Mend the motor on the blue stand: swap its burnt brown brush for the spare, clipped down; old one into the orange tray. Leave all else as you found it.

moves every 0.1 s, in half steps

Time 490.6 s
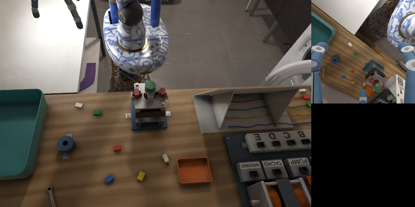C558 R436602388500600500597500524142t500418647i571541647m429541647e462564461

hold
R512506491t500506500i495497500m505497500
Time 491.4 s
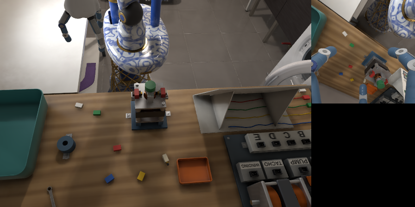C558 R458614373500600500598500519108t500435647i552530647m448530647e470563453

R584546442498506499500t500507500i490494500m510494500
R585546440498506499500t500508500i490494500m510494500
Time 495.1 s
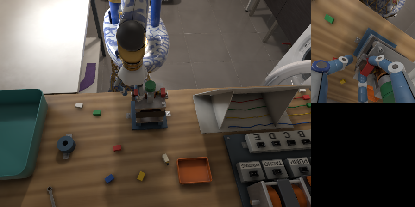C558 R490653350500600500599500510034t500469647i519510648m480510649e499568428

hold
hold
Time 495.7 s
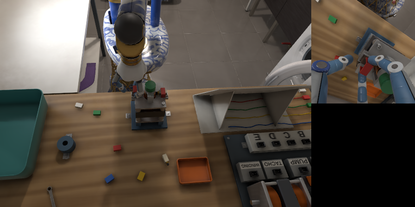C558 R489646350500600499599500511034t500469647i519509648m480509649e497568429

R452458470e503510474
R425480457e507520448
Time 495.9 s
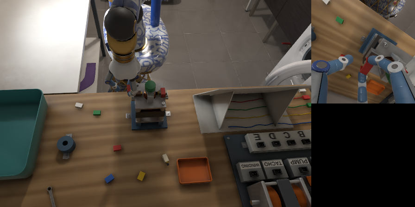C558 R483642346500600500599500510034t500469647i519509648m480509649e497568427

R420510454
R431532460
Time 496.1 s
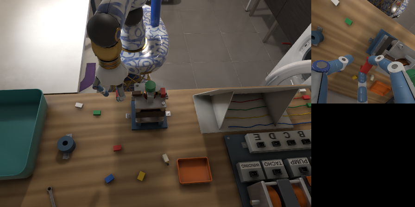C558 R474644341501600500599499510033t500469647i519509648m480509649e497571420

R451548472
R472558484
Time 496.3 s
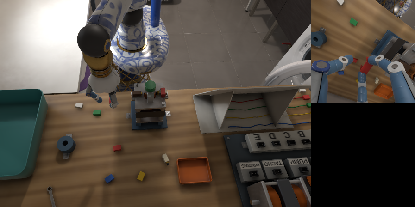C558 R470650338501600500599499511033t500469647i519509648m480509649e497574414

R485562494
R492564498
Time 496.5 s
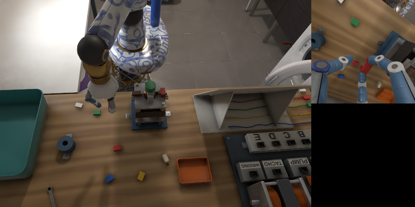C558 R468657338501600500599499511033t500469647i519509648m480509649e497575412

R498564499e513514482
R500564500
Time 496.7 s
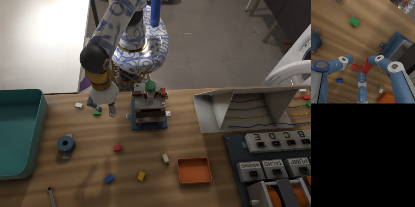C558 R468664338500600500599500511033t500469647i519509648m480509649e498577410

R500564500
R497564501
